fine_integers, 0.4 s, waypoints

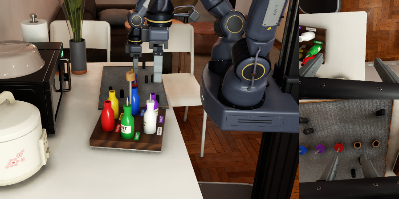R 449 -223 868, 0 1 -100, -11 99 1, 46. L 349 383 1110, 0 0 -100, 0 100 0, 110. Base. Camera 348 1308 1474, 2 -90 -44, -100 -3 2
44856,-22303,86794,1760,-31357,-138,4620,34890,38265,110978,0,-31401,9,11000,0,0,0

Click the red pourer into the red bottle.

45313,-25797,82742,1608,-31369,3,4620,34919,38224,110980,0,-31401,4,11000,-11,-6,1
